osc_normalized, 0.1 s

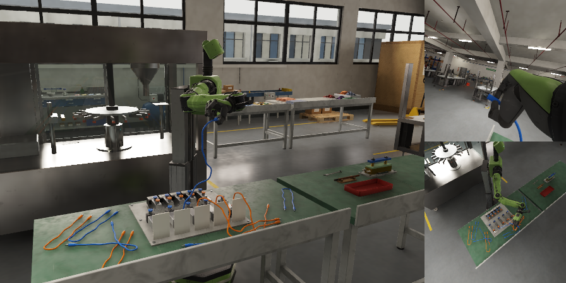R 307 -837 1387, -6 -75 -66, -52 -54 66, 0, tips 19 36 106, 19 56 107, 7 45 63, -10 43 56. Base. Camera 632 -2085 1629, -25 94 -24, 97 26 1

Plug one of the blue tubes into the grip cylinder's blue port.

[0.119, 0.056, -0.006, -0.003, -0.005, 0.120, 1.00, 0.002, 0.015, -0.007, 0.003, -0.014, -0.012, 0.000, 0.000, 0.000, 0.000, 0.000, 0.000, 0.000, 0.000, 0.000]
